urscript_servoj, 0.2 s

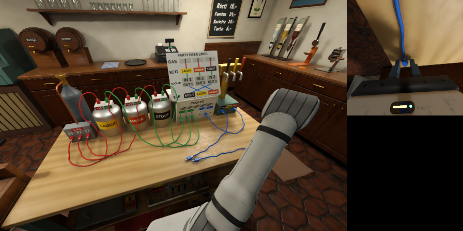R joints 59 38 90 -31 29 54, 363 -622 821, 1 -50 -86, 100 1 0, 27. Torso joints 350. Base. Camera 8 128 1396, 78 -20 -60, -24 -97 0
servoj([1.0368, 0.6655, 1.5670, -0.5441, 0.5017, 0.9469])
rq_move(193)
set_torso([0.350])
set_base([0.000, 0.000, 0.0000])

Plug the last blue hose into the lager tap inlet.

servoj([1.0368, 0.6735, 1.5703, -0.5554, 0.4919, 0.9590])
rq_move(192)
set_base([0.000, 0.000, -0.0001])
